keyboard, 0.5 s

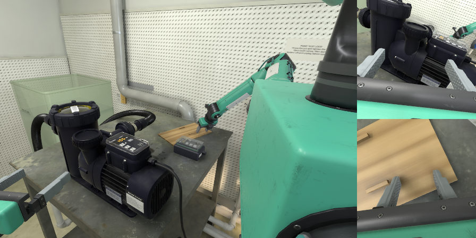R 180 511 1042, -21 85 49, 92 0 40, 59. L -300 293 321, 15 7 99, 99 -9 -14, 110. Base. Camera 534, 2 39 92, 100 -5 0

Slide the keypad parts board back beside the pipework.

R> a93 f2 s7
